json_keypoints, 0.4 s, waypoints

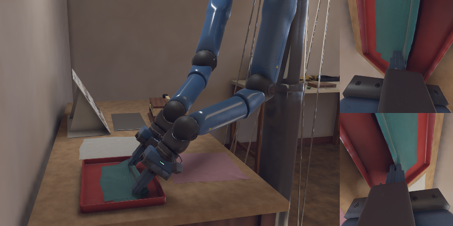R 559 135 30, 64 -4 -77, 76 -5 64, 2. L 582 316 23, 64 -4 -76, -76 6 -64, 0. Base. Camera 745 1163 460, -29 -93 -24, -96 29 1
{"right": {"points": [482.0, 140.4, 121.4, 550.6, 135.9, 22.4, 567.6, 134.9, 36.8]}, "left": {"points": [504.4, 321.0, 114.5, 574.0, 316.2, 16.3, 589.2, 315.1, 29.2]}, "base": [0.0, 0.0, 0.000]}

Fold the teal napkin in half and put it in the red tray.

{"right": {"points": [483.0, 140.1, 125.3, 543.8, 135.8, 19.8, 576.3, 133.8, 47.2]}, "left": {"points": [504.4, 321.2, 124.1, 573.4, 316.4, 25.6, 588.8, 315.3, 38.4]}, "base": [0.0, 0.1, 0.000]}
